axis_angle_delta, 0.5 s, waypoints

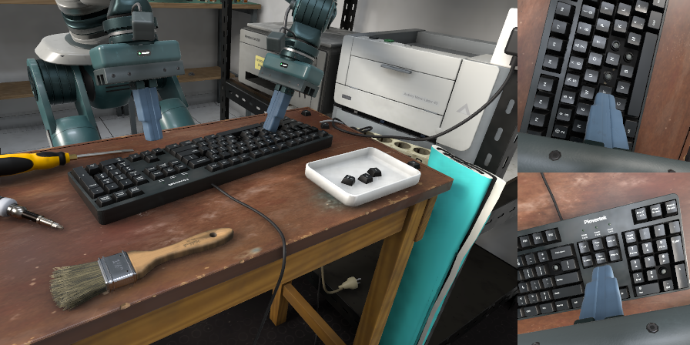R 458 -141 72, 30 -1 -96, -2 -100 0, 0. L 462 94 35, 1 -38 -92, -100 0 -1, 0. Base. Camera 921 -359 289, -64 60 -49, 65 75 7

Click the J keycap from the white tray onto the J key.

right position: 0.0 0.0 0.1
left position: 3.5 0.3 2.7; rotation: -0.10 -0.03 0.99 12.7; gripper: 1.9
base: 0.0 0.0 0.0
